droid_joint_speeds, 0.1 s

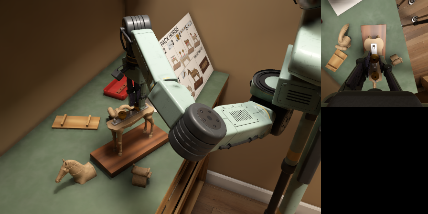R joints -74 108 68 114 64 102 -112, 613 81 192, 0 0 -100, -90 43 0, 23. Torso joints 606. Base. Camera 228 809 792, 31 -74 -60, -91 -41 2

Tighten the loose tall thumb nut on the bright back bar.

[0.00, 0.05, 0.03, 0.00, 0.00, -0.03, 2.27, 0.89, -0.003, 0.000, 0.000, 0.00]
